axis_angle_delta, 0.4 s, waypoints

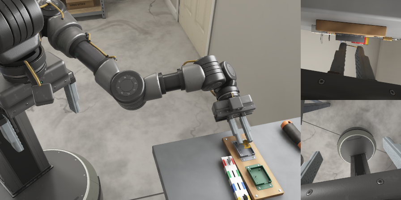R 526 -40 293, 0 0 -100, 0 -100 0, 110. L 755 374 41, 76 -55 -36, 62 78 12, 18. Camera 901 -172 678, -49 54 -69, 75 66 -2

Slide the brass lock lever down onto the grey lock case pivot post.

right position: 0.0 0.0 0.0
left position: 0.0 0.0 -0.6; rotation: 0.67 -0.74 0.00 1.2; gripper: 0.8
